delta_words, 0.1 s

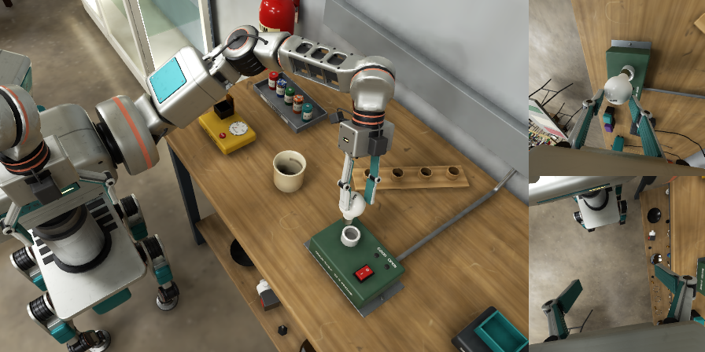R -349 650 382, 0 100 0, 83 0 56, 144. L 211 766 507, -1 90 -44, 91 19 37, 55. Camera 994, 0 80 60, 100 0 0

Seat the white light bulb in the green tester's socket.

R right 0 tipaway 0 L right 12 down 12 near 19 ccw 2 close 11
